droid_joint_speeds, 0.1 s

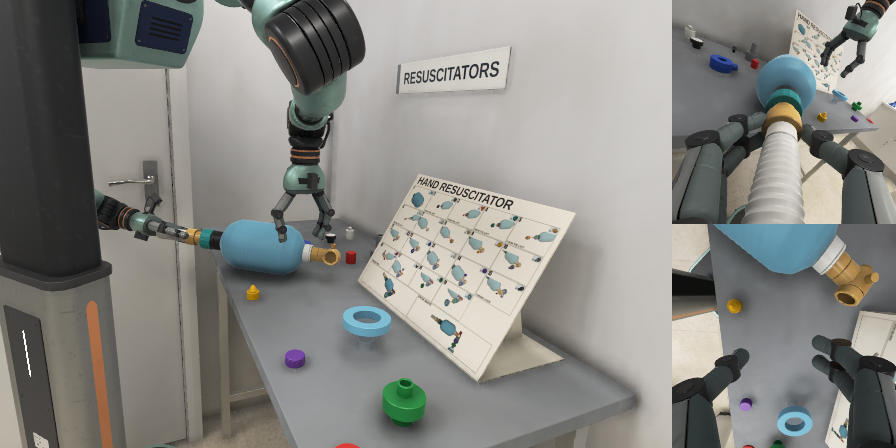R joints -46 52 134 34 -76 69, 211 -332 150, 1 1 -100, 83 -56 0, 66, tips 0 -46 146, 12 37 147, -12 38 147. L joints -29 1 81 91 -71 -13, 235 21 78, 26 -95 -19, -86 -32 39, 32, tips 0 24 144, 12 -25 146, -12 -25 146. Torso joints 937. Base. Camera -530 -757 396, 88 41 -25, 44 -90 4

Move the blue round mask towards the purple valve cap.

[-0.09, -0.06, 0.04, -0.14, 0.10, -0.04, 0.62, 0.000, 0.030, 0.000, 0.000, -0.035, 0.000, 0.000, -0.036, 0.000, -0.06, 0.00, 0.25, -0.13, 0.05, 0.78, 0.87, 0.000, -0.035, -0.030, 0.000, 0.030, -0.020, 0.000, 0.030, -0.020, -0.001, 0.000, 0.000, 0.00]
